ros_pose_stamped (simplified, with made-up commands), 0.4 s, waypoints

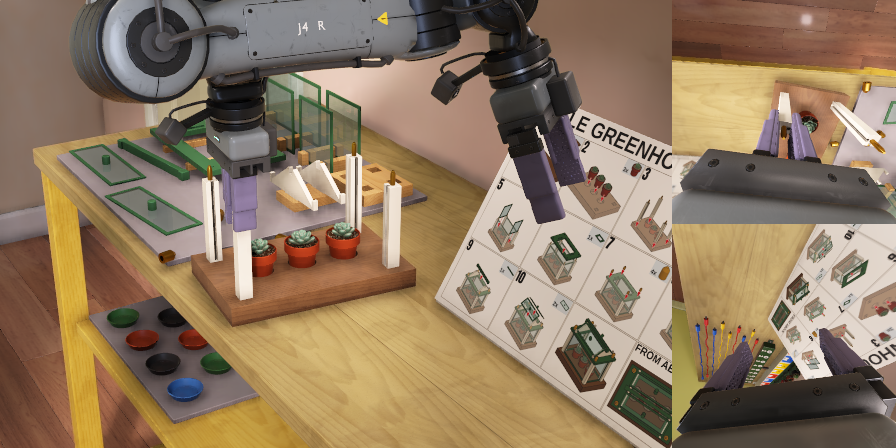R 405 -304 261, 32 -22 -92, 56 83 0, 94. L 106 -35 139, 1 0 -100, -23 97 0, 17. Base. Camera -17 -1251 688, 18 89 -42, 98 -20 0
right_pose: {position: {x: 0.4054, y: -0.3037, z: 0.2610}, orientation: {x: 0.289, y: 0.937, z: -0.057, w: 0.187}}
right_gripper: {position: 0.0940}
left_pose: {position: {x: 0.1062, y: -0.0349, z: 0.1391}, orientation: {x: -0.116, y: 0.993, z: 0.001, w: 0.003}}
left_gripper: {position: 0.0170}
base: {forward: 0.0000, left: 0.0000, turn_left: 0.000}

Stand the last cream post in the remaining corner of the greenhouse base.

right_pose: {position: {x: 0.4055, y: -0.3038, z: 0.2615}, orientation: {x: 0.289, y: 0.937, z: -0.057, w: 0.187}}
left_pose: {position: {x: 0.1062, y: -0.0345, z: 0.1396}, orientation: {x: -0.116, y: 0.993, z: 0.003, w: 0.003}}
left_gripper: {position: 0.0320}
